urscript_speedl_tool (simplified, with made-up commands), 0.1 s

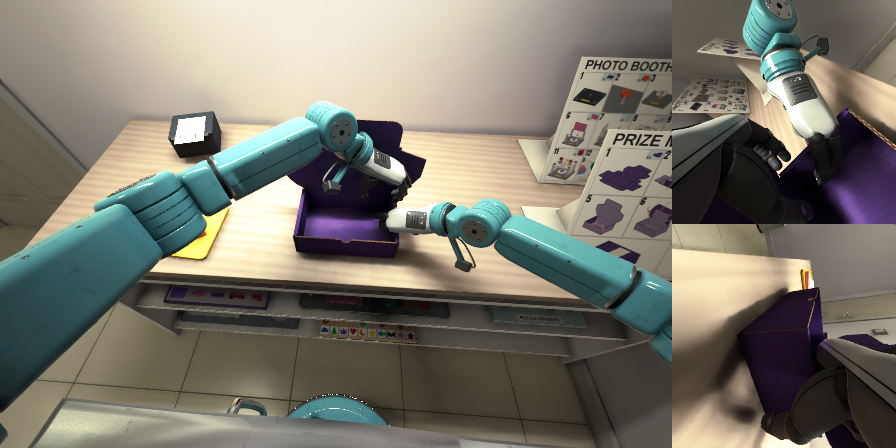R 140 538 392, -3 79 62, -99 -8 6, 24, tips 15 27 125, 21 67 126, 4 66 125. L 99 465 409, 2 98 18, -100 2 -1, 50, tips 15 -14 125, 21 -80 125, 4 -79 125. Base. Head 5 54. Camera 563, 0 81 58, 100 0 0

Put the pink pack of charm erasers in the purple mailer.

right: speedl(in_tool([-0.002, 0.010, -0.001, 0.00, 0.00, 0.00]), a=5)
right: rq_move(191)
right: set_thumb([0.000, 0.000, 0.000])
right: set_index([0.000, 0.000, 0.000])
right: set_middle([0.000, 0.000, 0.000])
left: speedl(in_tool([0.019, 0.044, -0.034, -0.02, 0.03, -0.35]), a=5)
left: rq_move(123)
left: set_thumb([0.000, 0.000, 0.000])
left: set_index([0.000, 0.000, 0.000])
left: set_middle([0.000, 0.000, 0.000])
set_base([0.000, 0.000, 0.00])
set_head([0.00, 0.00])
